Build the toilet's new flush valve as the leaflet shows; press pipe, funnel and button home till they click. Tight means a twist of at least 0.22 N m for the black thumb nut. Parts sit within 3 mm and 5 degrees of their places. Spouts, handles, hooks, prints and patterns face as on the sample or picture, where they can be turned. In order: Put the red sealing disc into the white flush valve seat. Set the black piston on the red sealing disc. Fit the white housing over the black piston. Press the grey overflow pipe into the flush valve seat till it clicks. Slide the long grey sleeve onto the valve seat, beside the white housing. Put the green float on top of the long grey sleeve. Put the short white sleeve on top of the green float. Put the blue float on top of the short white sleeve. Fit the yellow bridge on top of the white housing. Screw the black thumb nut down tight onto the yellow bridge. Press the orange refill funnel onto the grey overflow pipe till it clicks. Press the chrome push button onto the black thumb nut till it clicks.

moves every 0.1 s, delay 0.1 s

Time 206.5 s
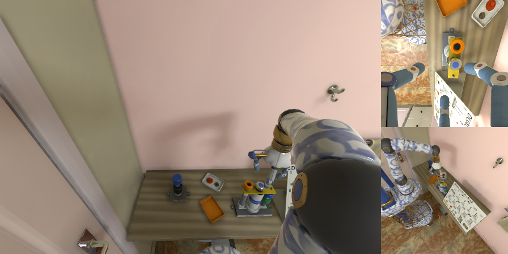C533 R574617343500600500547500588075t500455647i539523646m461523647e540537271

done
